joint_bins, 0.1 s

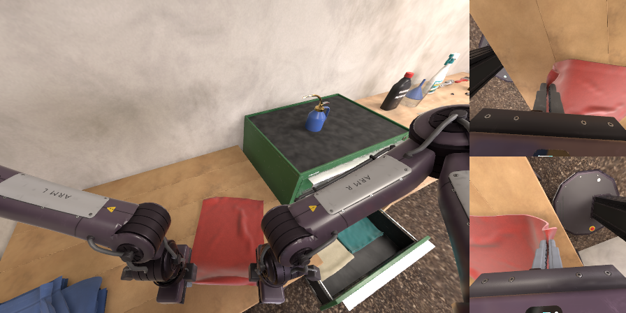R joints 101 24 -122 136 -59 -17 106, 266 -71 891, 6 8 -99, -100 1 -6, 4. L joints 99 42 -124 142 -61 -20 91, 265 127 893, 5 -10 -99, 100 0 5, 4. Torso joints 759. Base. Head 0 43. Camera 138 0 1475, 73 0 -69, 0 -100 0

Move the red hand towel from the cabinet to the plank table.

129 132 129 125 129 135 122 5 129 130 129 124 128 135 123 0 128 128 128 128 128 128
